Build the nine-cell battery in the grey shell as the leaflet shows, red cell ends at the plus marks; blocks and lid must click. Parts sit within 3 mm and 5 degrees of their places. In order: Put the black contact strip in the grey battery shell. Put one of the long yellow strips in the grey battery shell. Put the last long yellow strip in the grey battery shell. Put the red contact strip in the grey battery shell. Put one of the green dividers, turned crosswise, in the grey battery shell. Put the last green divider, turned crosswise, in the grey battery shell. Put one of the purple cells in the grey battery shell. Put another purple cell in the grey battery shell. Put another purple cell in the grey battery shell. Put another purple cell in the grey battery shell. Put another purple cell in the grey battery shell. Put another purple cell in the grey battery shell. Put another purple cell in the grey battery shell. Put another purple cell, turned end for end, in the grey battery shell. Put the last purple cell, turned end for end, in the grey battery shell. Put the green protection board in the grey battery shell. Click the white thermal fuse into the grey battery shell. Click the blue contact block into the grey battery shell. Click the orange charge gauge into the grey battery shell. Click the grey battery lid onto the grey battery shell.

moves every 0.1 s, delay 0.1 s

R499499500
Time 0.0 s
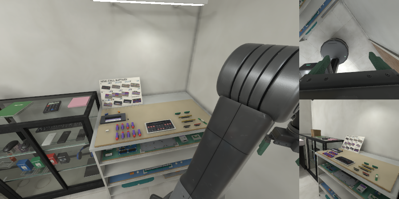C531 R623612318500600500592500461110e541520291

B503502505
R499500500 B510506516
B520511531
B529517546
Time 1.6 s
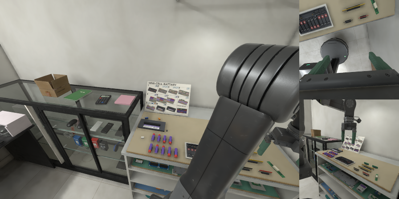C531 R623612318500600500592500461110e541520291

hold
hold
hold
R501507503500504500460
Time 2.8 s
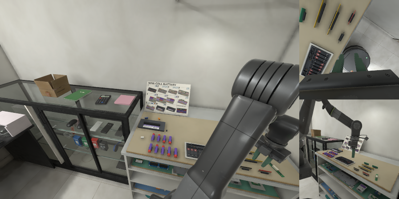C531 R631647335499600499523500403018e563531309

R508541521500533499500
R506534517501525499500
R505526513501518499500
R503516508500511499500
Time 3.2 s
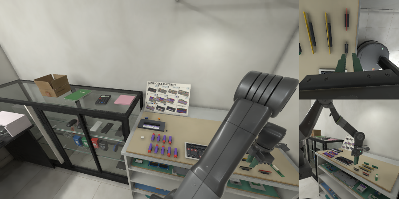C531 R634663343499600500483500401018e572540318

R500509505500506500500
R499504502
hold
hold
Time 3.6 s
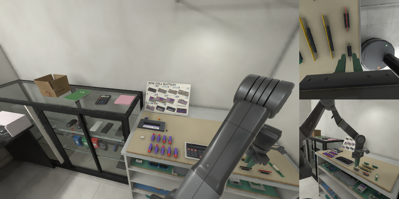C531 R634666345499600500478499402018e574542319

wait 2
R499498499
R498497499
hold
R498499499
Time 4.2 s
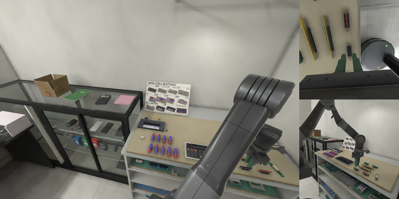C531 R634665344499600500478499402018e574541319

hold
hold
R499505499500500499500
R499511498
R499513498
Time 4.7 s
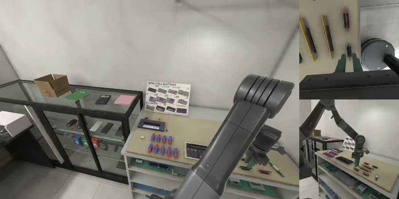C531 R634668344500600500478500402018e575543320

R499512499
R498509499
R498505499
R499501500501500499500
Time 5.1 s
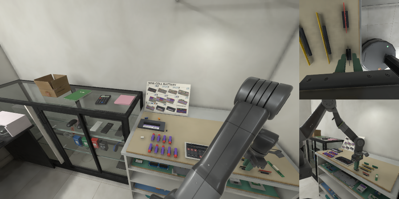C531 R634672344500600499478499402018e576544321

hold
hold
R499499499500500500482
hold
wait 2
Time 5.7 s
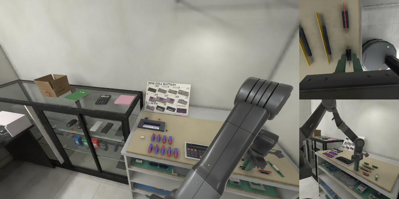C531 R634672344500600500478500402009e576544321

hold
hold
hold
hold
R498493499
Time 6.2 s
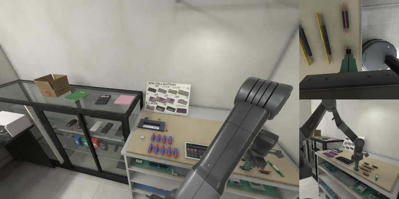C531 R634672344501600500478500402000e576544321

R496485500
R485476503
R471474507
R456480511
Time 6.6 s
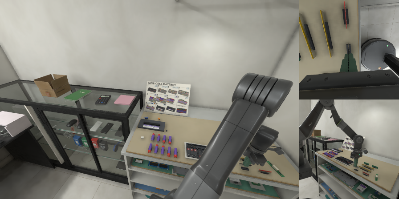C531 R628664346501600500478500402000e569538319

R446490514
R442496515
R441499515
R441499515
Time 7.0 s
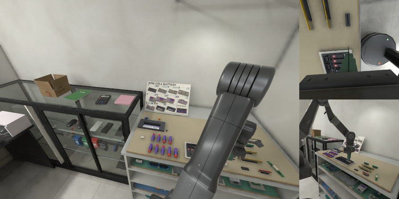C531 R604661352501600500478500402000e554531319

R441499515
R443500514
R446500513
R453501512
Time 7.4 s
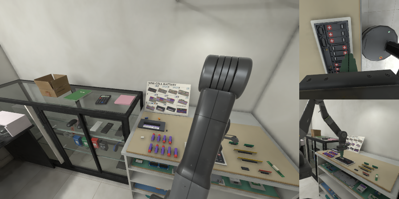C531 R580661359501600500478500402000e541528320

R461504510
R471508508
R479511505
R489511503
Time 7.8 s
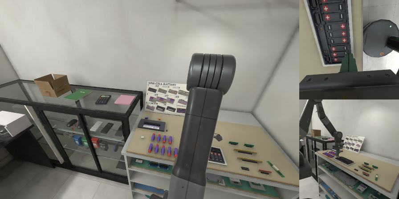C531 R566664363501600500478500402000e535528323

R497508500
R500504499
hold
hold
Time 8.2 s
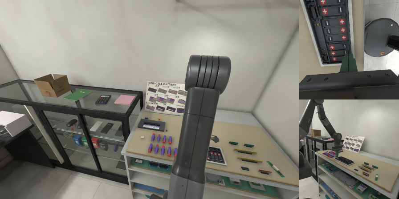C531 R565667363500600500478500402000e535529325

hold
hold
hold
R501500499
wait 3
R499501499
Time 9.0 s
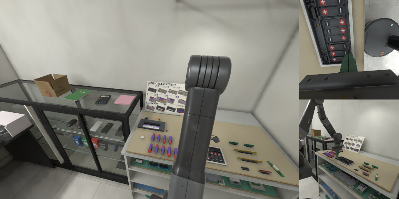C531 R566667363500600500478500402000e535529325

R499502498
R500503499
R500503499
R500504499
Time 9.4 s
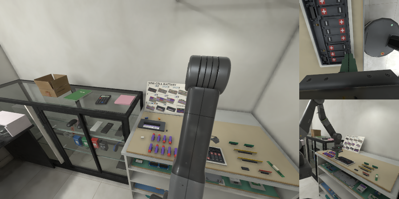C531 R566668363500600500478500402000e536530327

R500505499
R500505499
R499505499
R499504499
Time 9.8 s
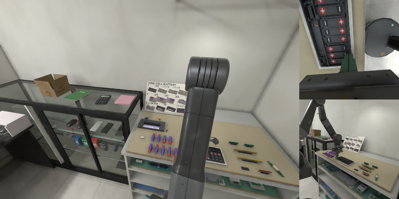C531 R566670362500600500478500402000e536531329

hold
R500500499
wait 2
R500500500500501500514
hold
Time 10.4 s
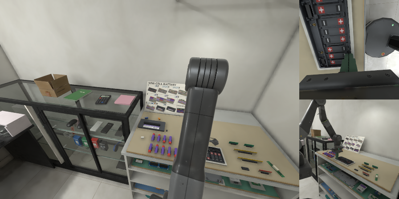C531 R566671362500600500478500402000e537531329

R500500500500500500500
hold
hold
hold
